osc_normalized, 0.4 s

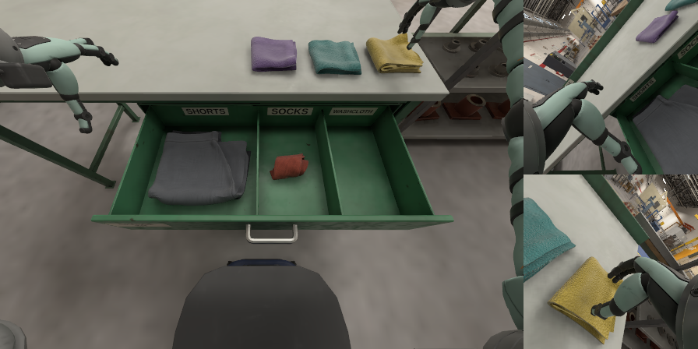R 783 -394 280, 3 -1 -100, 100 -2 3, 55, tips 12 6 105, 18 73 105, 3 74 105. L 490 266 336, 9 0 -100, -100 -2 -9, 81, tips 13 31 89, 18 -110 90, 3 -110 91. Base. Head 0 45. Camera 246 0 550, 42 0 -91, 0 -100 0

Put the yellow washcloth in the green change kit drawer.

[0.021, -0.012, -0.104, 0.000, 0.000, 0.000, -0.22, -0.001, 0.034, 0.000, 0.000, -0.028, 0.000, 0.000, -0.013, -0.004, 0.000, 0.000, 0.000, 0.000, 0.000, 0.000, -1.00, 0.000, 0.000, 0.000, 0.000, 0.000, 0.000, 0.000, 0.000, 0.000, 0.000, 0.000, 0.000, 0.000, 0.000]
